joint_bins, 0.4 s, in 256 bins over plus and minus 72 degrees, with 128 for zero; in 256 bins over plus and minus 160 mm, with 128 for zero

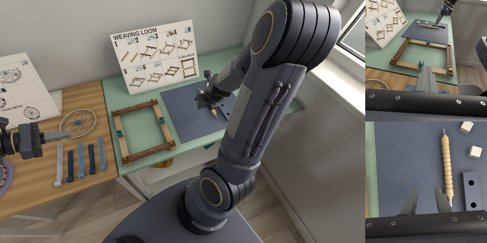R joints 3 14 -35 124 6 11 -30, 385 -407 91, 38 -9 -92, -23 -97 0, 33. L joints 33 46 32 85 24 68 67, 505 122 181, -8 -91 -41, -100 9 0, 0. Torso joints 480. Base. Head -35 56. Camera 31 -41 702, 46 -32 -83, -57 -82 0

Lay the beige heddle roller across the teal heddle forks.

164 127 150 122 143 133 99 77 128 128 128 128 128 128 128 0 128 128 128 128 128 128
